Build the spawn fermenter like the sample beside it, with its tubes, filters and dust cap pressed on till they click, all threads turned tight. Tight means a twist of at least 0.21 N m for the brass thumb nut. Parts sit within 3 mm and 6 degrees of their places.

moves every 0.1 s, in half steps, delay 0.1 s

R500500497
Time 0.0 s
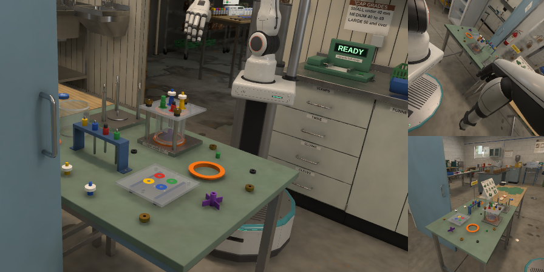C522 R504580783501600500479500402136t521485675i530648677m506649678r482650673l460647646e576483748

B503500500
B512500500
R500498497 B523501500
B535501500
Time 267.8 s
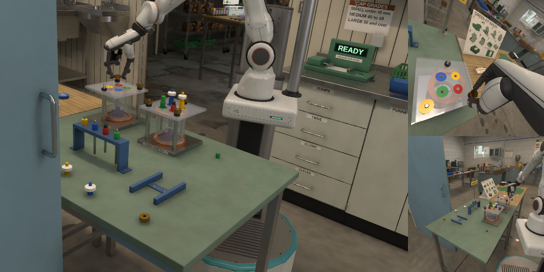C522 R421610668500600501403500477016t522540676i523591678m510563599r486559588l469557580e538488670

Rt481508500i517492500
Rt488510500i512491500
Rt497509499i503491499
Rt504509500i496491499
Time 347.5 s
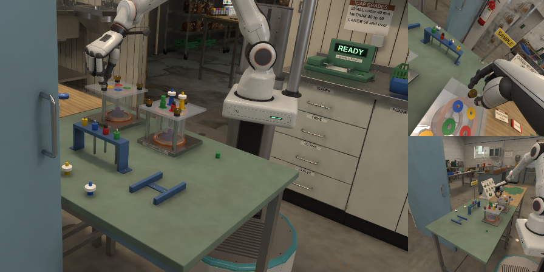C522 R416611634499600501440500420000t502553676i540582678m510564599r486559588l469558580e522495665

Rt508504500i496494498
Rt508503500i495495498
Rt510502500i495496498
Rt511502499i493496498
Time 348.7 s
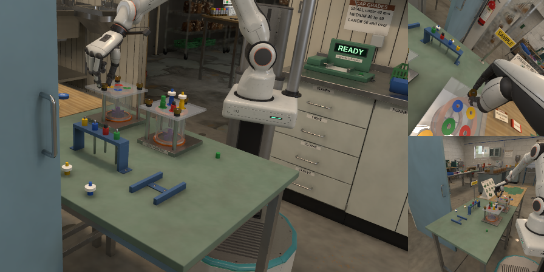C522 R416611634499600501440500420012t521544677i521590678m510564599r486559588l469558580e522494666

Rt493498500i506502500
Rt485503500i514498500
Rt481508500i517493500
Rt486510500i513490500
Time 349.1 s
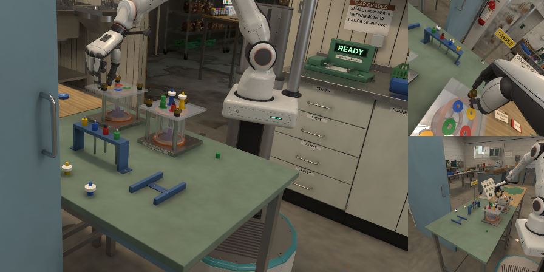C522 R416611634499600501440500420016t514541677i529592678m510564599r486559588l469558580e522494665

Rt495510499i505491499
Rt504510499i498491498
Rt507509499i494491498
Rt508505500i495494499
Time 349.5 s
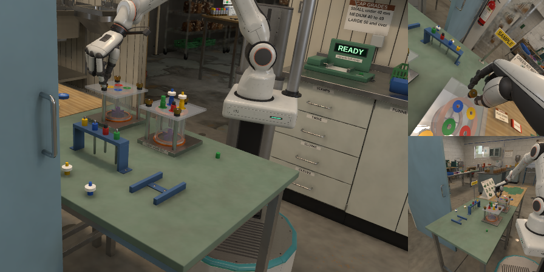C522 R416611634499600501440500420000t502553676i540581677m510564599r486559588l469558580e522495665

Rt507503500
Rt508503500i495496498
Rt510503499i494496497
Rt511503498i492497497
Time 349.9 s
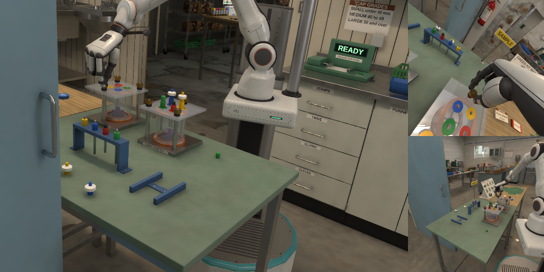C522 R416610634499600501440500420000t505552677i537582678m510564599r486559588l469558580e522495665

Rt512503498i492496497
Rt513505498i492494498
Rt512507498i493493498
Rt510508498
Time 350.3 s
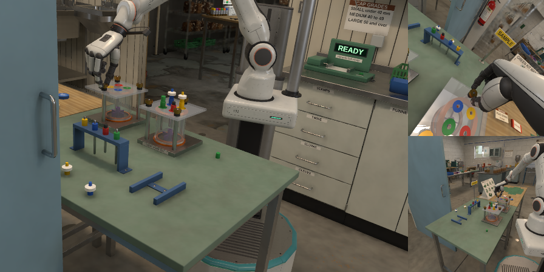C522 R416611634499600501440500420008t514546677i527588678m510564599r486559588l469558580e522495665

Rt505499500i498501500
Rt503496500i499503500
Rt502495500i499504500
Rt497497499i503503499
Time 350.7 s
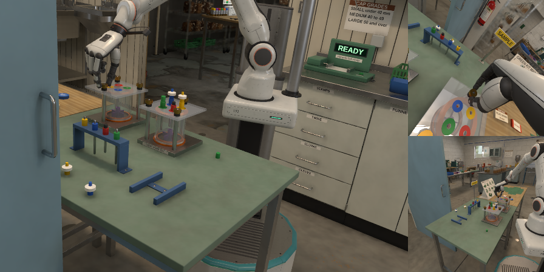C522 R416611634499600501440500420014t522542677i522591678m510564599r486559588l469558580e522494666

Rt488501499i511500499
Rt482507500i517495500
Rt483510500i516491500
Rt491510500i508491500
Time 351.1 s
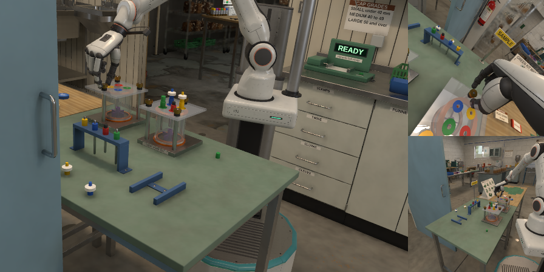C522 R416611634499600501440500420014t510543676i533591678m510564599r486559588l469558580e522495665

Rt500509500i499491499
Rt507509499i495491498
Rt508508499i495491498
Rt507504500i496495499
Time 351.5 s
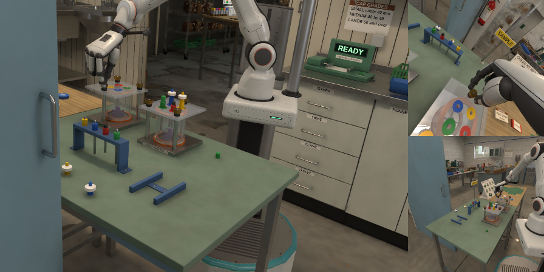C522 R416611634499600501440500420000t504554676i539581678m510564599r486559588l469558580e522495665

Rt508503500i495495498
Rt509502500i494496498
Rt511502499i493497498
Rt512503498i492496497
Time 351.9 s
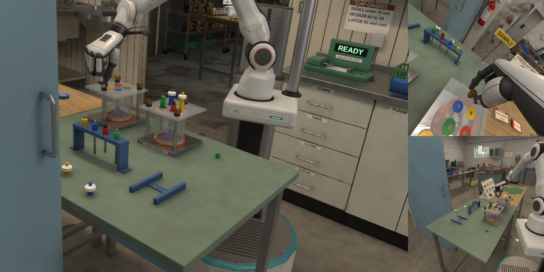C522 R416611633499600501440500420001t506552677i536583678m510564599r486559588l469558580e522495665

Rt513504498i492495497
Rt513506497i493493497
Rt511507498i495492498
Rt509508498i498492498
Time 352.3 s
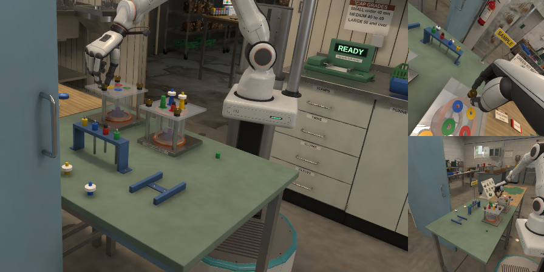C522 R415611634499600501440500420009t517545676i524589678m510564599r486559588l469558580e522495666

Rt504498500i499502500
Rt502495500i499505500
Rt499495500i501504500
Rt491498500i507501500
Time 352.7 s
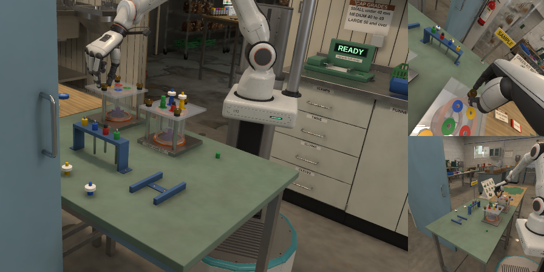C522 R416611634499600501440500420015t522542677i522592678m510564599r486559588l469558580e522494666

Rt484504500i515496500
Rt482509500i517492500
Rt487511499i511491499
Rt497510500i503491499
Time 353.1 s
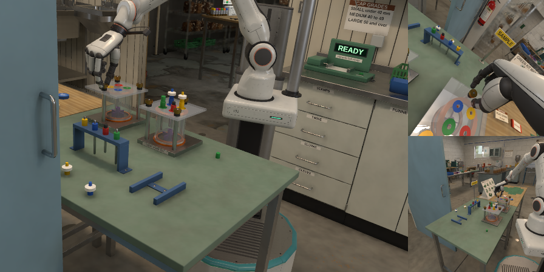C522 R416611634499600501440500420008t503546677i539587678m510564599r486559588l469558580e522495665

Rt505509499i497491498
Rt508509499i495491498
Rt507504500i495494499
Rt508503500i495495498
